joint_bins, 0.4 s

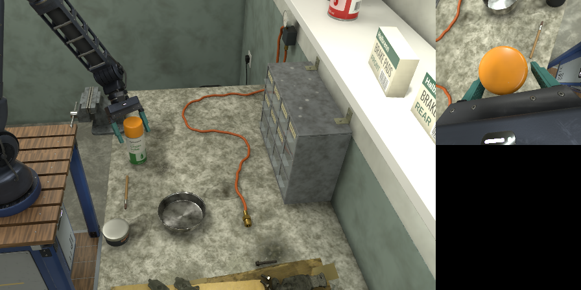R joints -51 14 -16 141 -55 44 142, 556 45 121, 32 -55 -78, -87 -50 0, 92. Camera 680 -1052 1028, 11 74 -66, 99 -13 3

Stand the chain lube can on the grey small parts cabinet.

114 147 126 128 106 154 162 212
